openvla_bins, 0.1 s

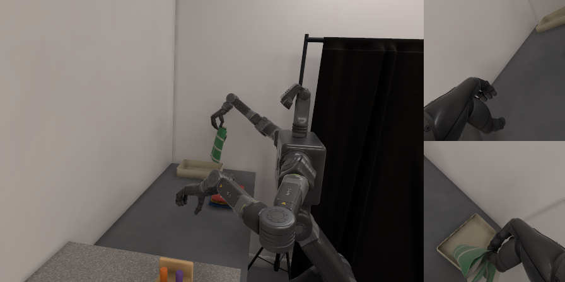R 32 -84 1994, 0 97 26, -100 -1 3, 0, tips 15 27 123, 20 40 122, 6 41 122, -12 47 122, -28 49 110. L -86 265 1192, -25 88 40, 73 45 -52, 52, tips 15 -13 124, 21 -81 125, 4 -81 125, -13 -81 122, -27 -83 109. Base. Camera 760, 6 -96 -26

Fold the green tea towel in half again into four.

125 133 127 128 128 128 0 128 128 128 128 128 128 128 128 128 128 128 128 128 128 128 128 128 128 128 128 128 139 128 128 128 128 128 128 128 128 128 128 128 128 128 128 128 128 128 128
